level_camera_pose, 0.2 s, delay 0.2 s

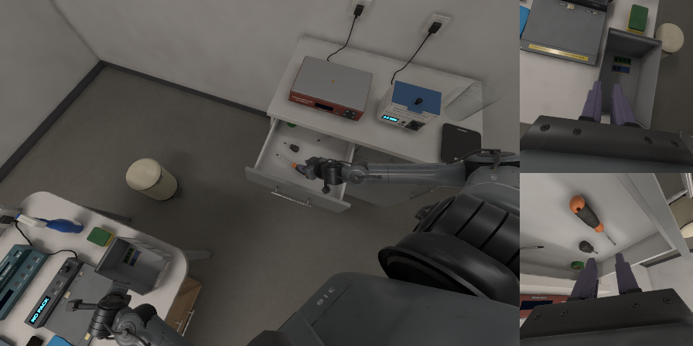R 197 819 355, -30 81 50, -84 2 -54, 30. L -498 794 -122, -52 84 17, 32 0 95, 18. Base. Camera 1014, 0 93 36, 100 0 0
R549705339470581550416502446030 L375698219448584517532500595018 B500500500

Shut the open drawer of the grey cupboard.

R542706320483575564404502471020
